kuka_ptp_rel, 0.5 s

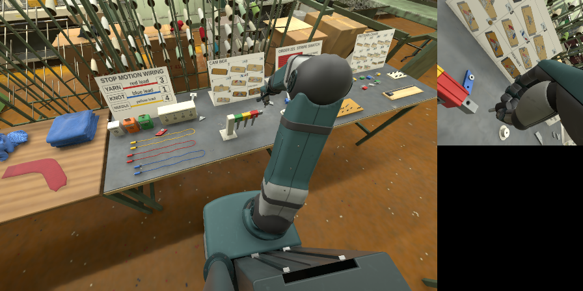R joints 20 25 103 11 -28, 625 -210 204, 1 -30 -95, 100 3 1, 11, tips 15 35 124, 21 61 125, 4 60 125. Torso joints 619. Base. Camera 10 162 758, 55 -9 -83, -16 -99 0

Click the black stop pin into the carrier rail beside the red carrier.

PTP_REL {A1 -2.09, A2 -2.56, A3 5.01, A4 -2.80, A5 0.01}
GRIP(0.0)
